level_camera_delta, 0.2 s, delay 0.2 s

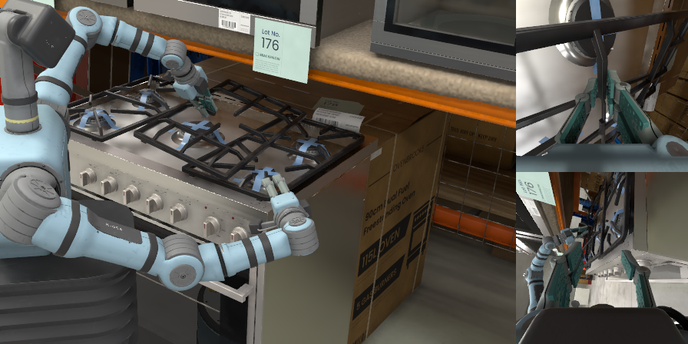R 71 741 1413, -18 13 98, 29 95 -8, 60. L -117 726 1899, 35 82 46, 46 -57 67, 14. Camera 1719, 2 44 90, 100 -4 0

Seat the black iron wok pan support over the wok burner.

R499499497500500500500 L492494511500501498486
